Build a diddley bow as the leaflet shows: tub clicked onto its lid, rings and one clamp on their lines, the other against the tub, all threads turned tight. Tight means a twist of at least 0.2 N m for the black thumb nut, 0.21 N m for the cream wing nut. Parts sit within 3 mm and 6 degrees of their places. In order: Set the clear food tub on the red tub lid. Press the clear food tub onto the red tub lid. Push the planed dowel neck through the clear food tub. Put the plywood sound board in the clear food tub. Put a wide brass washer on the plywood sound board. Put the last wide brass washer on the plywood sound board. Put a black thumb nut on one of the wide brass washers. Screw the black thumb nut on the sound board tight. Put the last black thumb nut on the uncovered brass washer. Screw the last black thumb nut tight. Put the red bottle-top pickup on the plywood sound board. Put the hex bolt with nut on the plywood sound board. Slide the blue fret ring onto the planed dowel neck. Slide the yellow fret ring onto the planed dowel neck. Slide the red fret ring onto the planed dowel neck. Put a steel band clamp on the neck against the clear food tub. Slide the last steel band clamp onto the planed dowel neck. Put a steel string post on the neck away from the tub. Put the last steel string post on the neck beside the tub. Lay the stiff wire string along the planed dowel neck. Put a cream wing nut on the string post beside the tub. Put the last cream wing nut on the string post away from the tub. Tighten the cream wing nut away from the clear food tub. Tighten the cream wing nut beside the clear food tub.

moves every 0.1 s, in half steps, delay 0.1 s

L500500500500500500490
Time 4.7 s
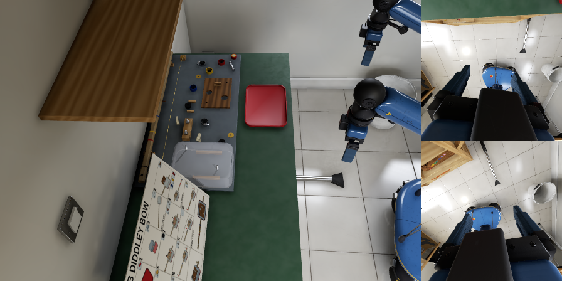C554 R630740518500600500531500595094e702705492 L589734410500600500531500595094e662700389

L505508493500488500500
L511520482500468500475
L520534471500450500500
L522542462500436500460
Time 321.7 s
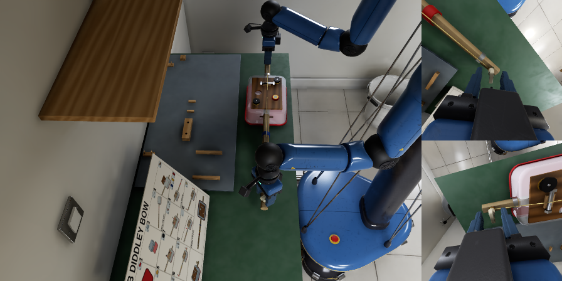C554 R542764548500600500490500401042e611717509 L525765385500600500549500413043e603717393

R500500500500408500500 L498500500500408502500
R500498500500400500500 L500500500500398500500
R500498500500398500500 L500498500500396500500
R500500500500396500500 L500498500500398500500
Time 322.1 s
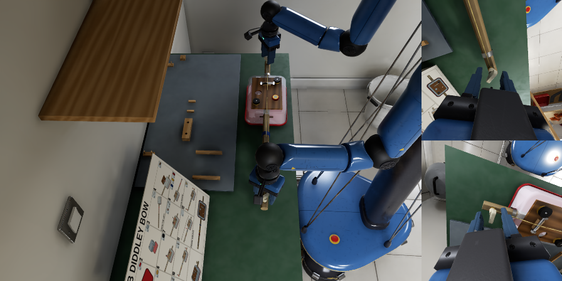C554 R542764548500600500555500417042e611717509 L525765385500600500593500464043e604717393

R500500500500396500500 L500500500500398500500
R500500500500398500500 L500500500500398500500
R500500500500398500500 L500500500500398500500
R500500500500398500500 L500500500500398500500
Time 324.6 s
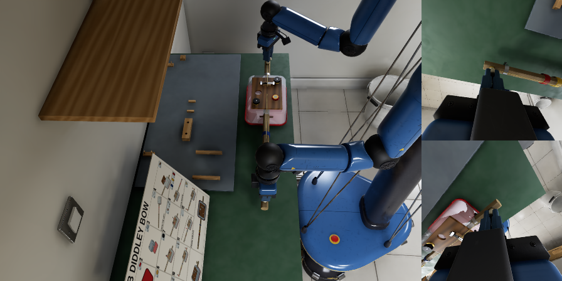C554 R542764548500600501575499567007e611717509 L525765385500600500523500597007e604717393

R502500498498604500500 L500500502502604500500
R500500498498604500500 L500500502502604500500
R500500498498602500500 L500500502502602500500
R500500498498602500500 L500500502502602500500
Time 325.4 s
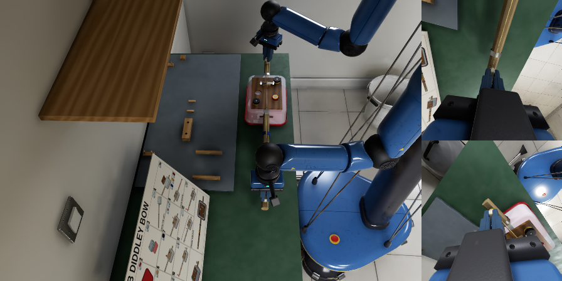C554 R542764548501600500566500425007e611717509 L525765385500600500597500477007e604717393

R500500498500602500500 L500500502502604500500
R500500498500602502500 L500500502502604500500
R500500498500596502500 L502500502500596500500
R500500500498560500500 L500500502500560500500
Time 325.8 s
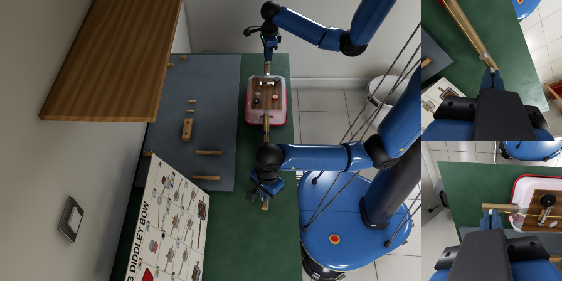C554 R542764548500600500505500400007e611717509 L525765386500600500561500421007e603717393

R500498500498520500500 L500500500
hold
hold
hold
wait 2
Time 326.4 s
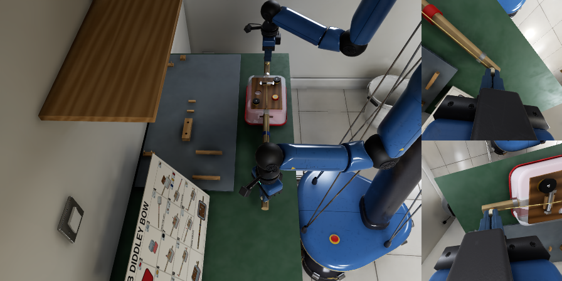C554 R542764548500600500488500401007e611717509 L525765386500600500547500412007e604717393

R500498498
hold
hold
R500498500500500500535 L500500500500500500535
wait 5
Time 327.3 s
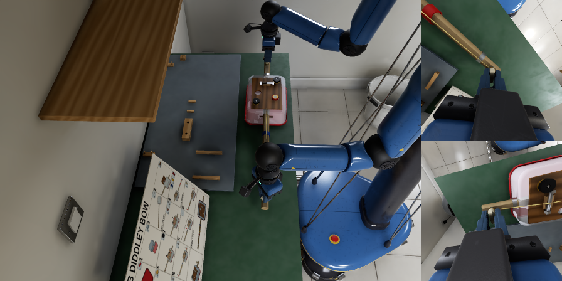C554 R542764548500600500488500401031e611717509 L525765386500600500547500412027e604717393

hold
hold
R500500500500476500500 L500500500500476500500
R500500500500430500500 L500498500500430500500
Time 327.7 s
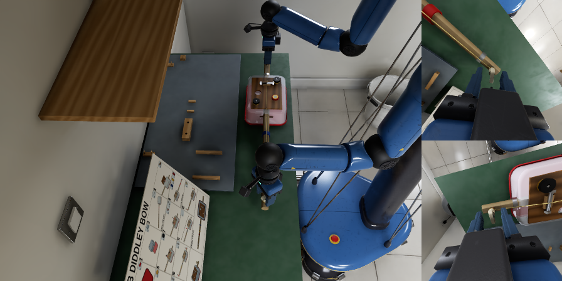C554 R542764548500600500490500400042e611717509 L525765386500600500549500413042e604717393

R500500500500398500500 L500498500500398500500
R500500500500388500500 L500500500500390500500
R500500500500388500500 L500500500500388500500
R500500500500388500500 L500500500500388500500
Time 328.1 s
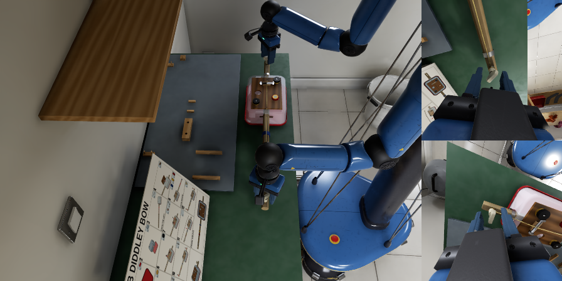C554 R542764548500600500561500421042e611717509 L525765386500600500595500470042e603717393

R500498500500388500500 L500498500500388500500
R500498500500388500500 L500498500500388500500
R500500500500388500500 L500500500500388500500
R502500500500388500500 L500500500500388500500
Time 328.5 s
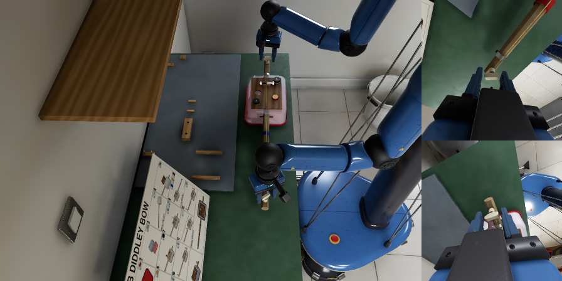C554 R542764548500600500600500494042e611717509 L525765386500600500585500552042e603717393

R502500500500388500500 L500500500500388500500
R500500500500388500500 L500500500500388500500
R500500500500388500500 L500500500500388500500
R500498500500388500500 L500500500500388500500
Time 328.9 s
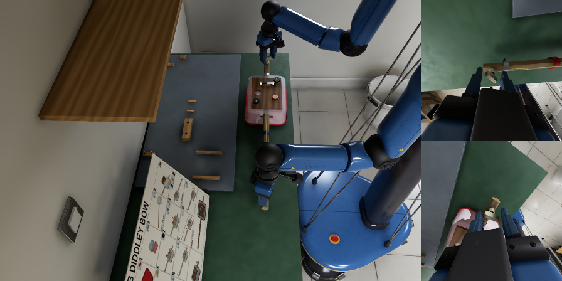C554 R542764548500600500570500572042e611717509 L525765386500600500516500599042e603717393

R500498500500388500500 L502500500500388500500
R500500500500388500500 L502498500500388500500
R500500500500388500500 L500498500500388500500
R500500500500388500500 L500500500500388500500
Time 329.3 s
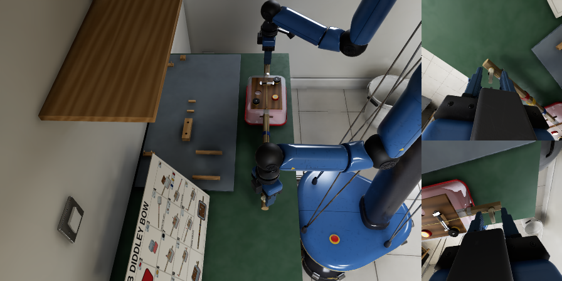C554 R542764548500600500491500600042e611717509 L525765386500600500436500577042e604717393

R500500500502388500500 L500500500500388500500
R500498500502388500500 L500500500500388500500
R502498500500388500500 L500500500500388500500
R500500500500388500500 L500500500500388500500
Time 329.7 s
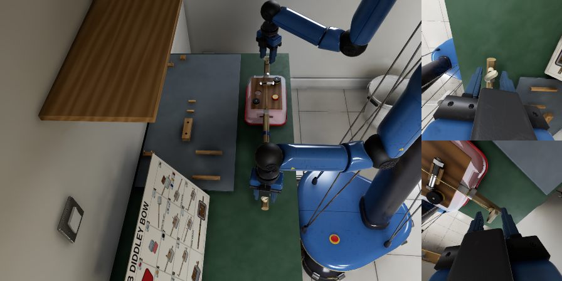C554 R542764548500600500419500559042e611717509 L525765386500600500400500502042e603717393

R500500500500414500485 L500498500500414500485
R500500500500460500500 L500498500500458500500
R500500500500490500500
hold
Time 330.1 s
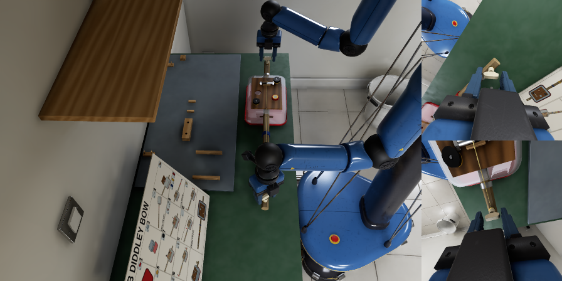C554 R542764548500600500401500513042e611717509 L525765386500600500412500453035e603717393

hold
hold
hold
hold
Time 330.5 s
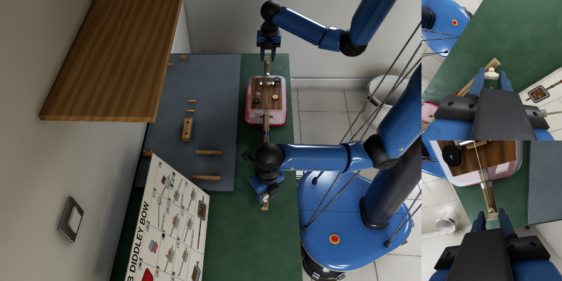C554 R542764548500600500401500513032e611717509 L524765386500600500412500453032e603717393

R502500500500548500500 L502500500500548500500
R502500500500596500500 L502500500500596500500
R502500500500610500500 L502500500500610500500
R502500500500610500500 L502500500500612500500
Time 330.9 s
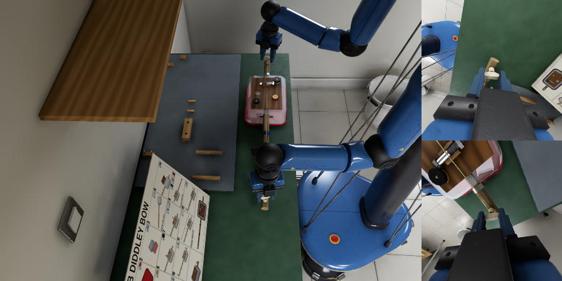C554 R542764548500600500423500564032e611717509 L525765386500600500400500508032e604717393

R502500500500612500500 L502500500500612500500
R502500500500612500500 L502500500500612500500
R500500500500612498500 L502500500498612500500
R500500500500614498500 L500500500498612500500
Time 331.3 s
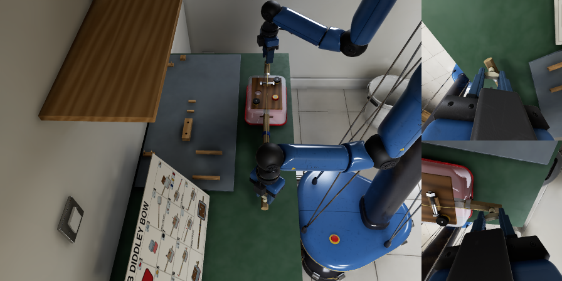C554 R542764548500600500498500600032e611717509 L525765386499600500441499581032e604717393

R502500500500614500500 L500500500500612500500
R502500500500612502500 L500500500500612498500
R500500500500612500500 L500500500500612500500
R500500500498612500500 L500500500500612500500
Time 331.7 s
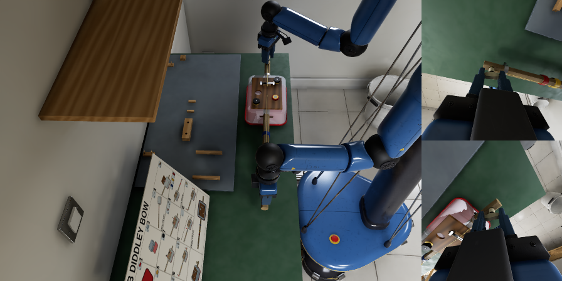C554 R542764548500600500567500574032e611717509 L525765386500600500512500599032e604717393

R500500500500612500500 L500500500500614500500
R500500500500612500500 L500500500500614500500
R500500500500612500500 L500500500500612500500
R500500500500612500500 L500500500500612500500
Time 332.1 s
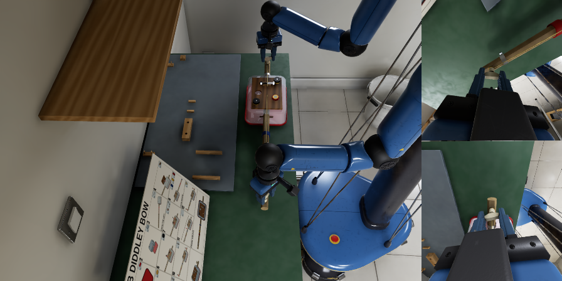C554 R542764548500600500600500498032e611717509 L525765385500600500583499556032e603717393

R500500500500612500500 L500500502500612500500
R500500500500612502500 L500500502500612502500
R500500500500612502500 L502500502502612502500
R500500500498612500500 L502500502502612500500
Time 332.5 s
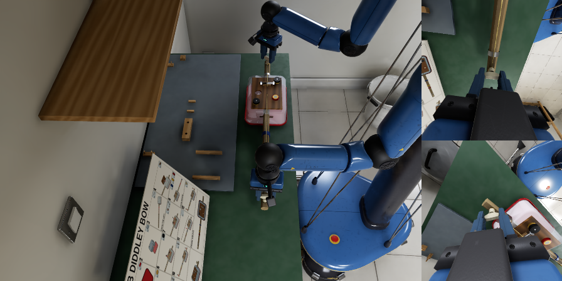C554 R542764548500600501556501417032e611717509 L525765385500600500593500464032e604717393

R500500500498612500500 L500500502500612500500
R500500498500606500500 L500500502500604500500
R500500498500566500500 L500500500500566500500
hold
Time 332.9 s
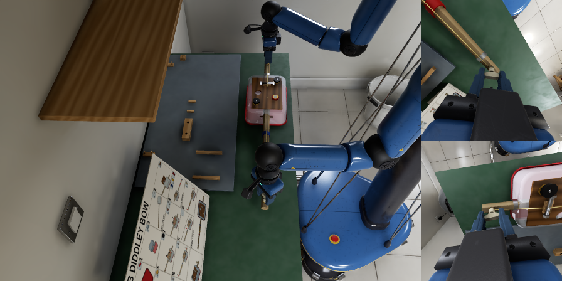C554 R542765548500600501491501400032e611717509 L525765385501600499550499413032e604717393

hold
hold
R500500500500500500510 L500500502502500500510
hold
hold
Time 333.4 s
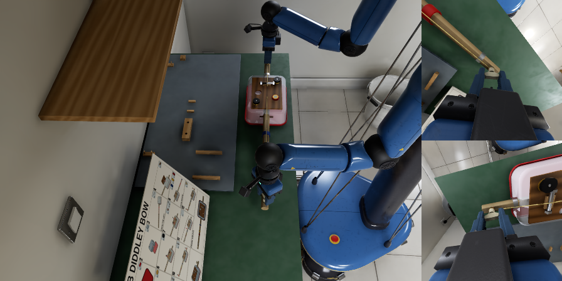C554 R542765548500600501487501401032e611717509 L525765385501600500546499411032e603717393

hold
L500500500
hold
R500500500498476500500 L500500500500476502500
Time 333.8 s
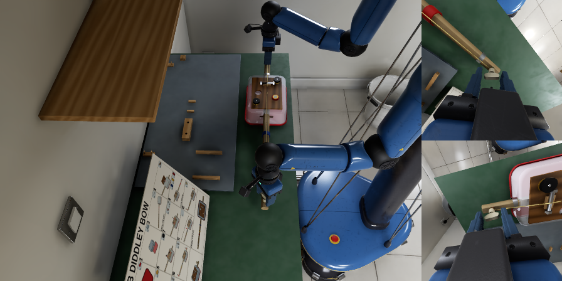C554 R542765548500600501487500401042e611717509 L525765386501600500546500411042e603717393

R500500498498430498500 L498500500500430502500
R500500498500398498500 L498500500500398500500
R500500500500388500500 L498498500500388500500
R500500502500388500500 L500498500500388500500
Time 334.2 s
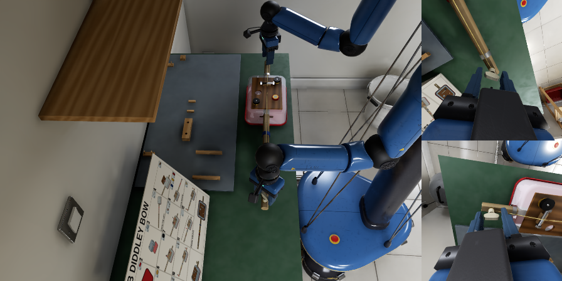C554 R542765548501600500533500406042e611717509 L525765386500600500581500441042e604717393

R500498500500388500500 L502500500500388500500
R500498500500388500500 L502500500500388500500
R502500500500388500500 L500500500500388500500
R502500500500388500500 L500500500500388500500
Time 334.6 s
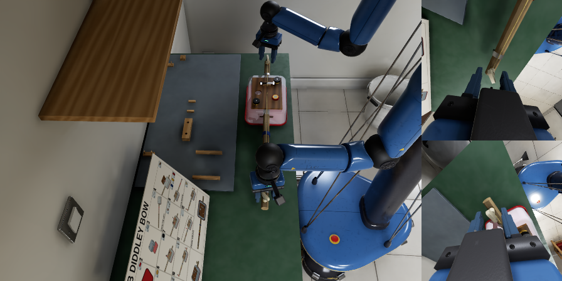C554 R542765548501600500596500473042e611717509 L525765386500600500594500533042e604717393

R500500500500388500500 L500500500500388500500
R500500500500388500500 L500500500500388500500
R500500500500388500500 L500498500500388500500
R500498500500388500500 L500498500500388500500
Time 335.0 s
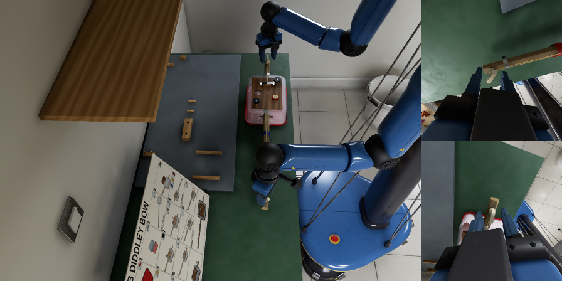C554 R542765548500600501589500546042e611717509 L525765386500600500547500588042e604717393

R500498500500388500500 L500500500500388500500
R500500500500388500500 L500500500500388500500
R500500500500388500500 L500500500500388500500
R500500500500388500500 L502500500500388500500
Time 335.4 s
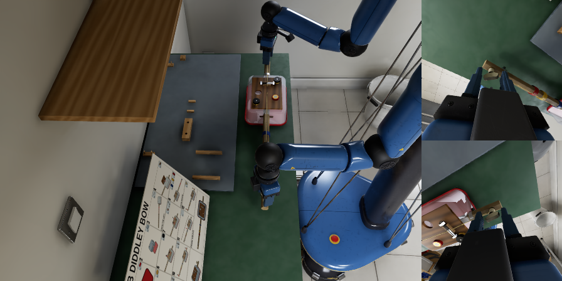C554 R542765548499600500524500597042e611717509 L525765386500600499464501593042e604717393

R500500500500388500500 L502500500500388500500
R500500500500388500500 L500498500500388500500
R500498500502388500500 L500498500500388500500
R500498500502388500500 L500500500500388500500
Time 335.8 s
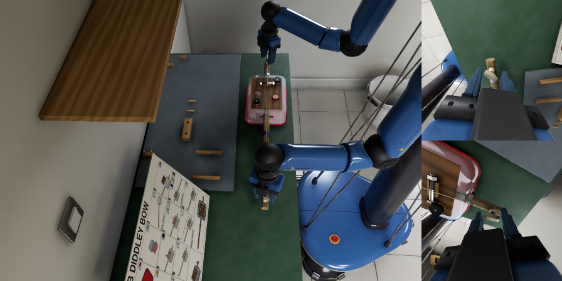C554 R542765548499600500434500575042e611717509 L525765386501600500403501523042e603717393

R502500500500388500500 L500500500500388500500
R502500500500414500460 L500500500500414500460
R500500500500460500460 L500500500500460500460
R500500500500490500460 L500500500500490500460
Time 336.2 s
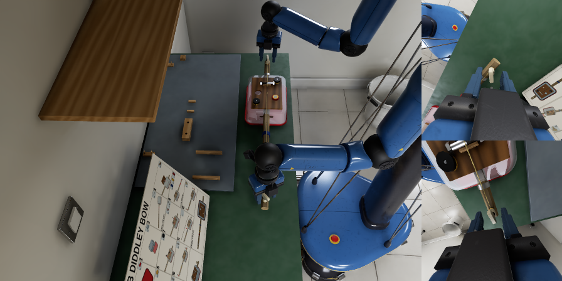C554 R542765548500600500401500517042e611717509 L525765386501600500409501458042e603717393

hold
hold
hold
L500498500500500500472
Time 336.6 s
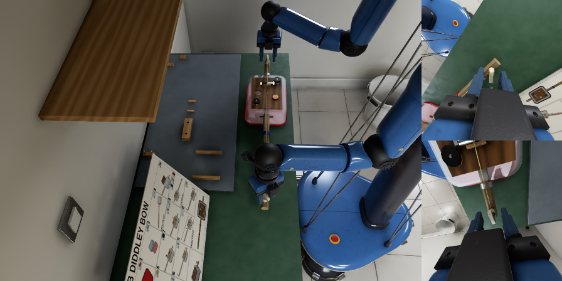C554 R542765548500600500401500513042e611717509 L525765386501600500411501454021e603717393

R500498500500500500461
hold
hold
R500500500
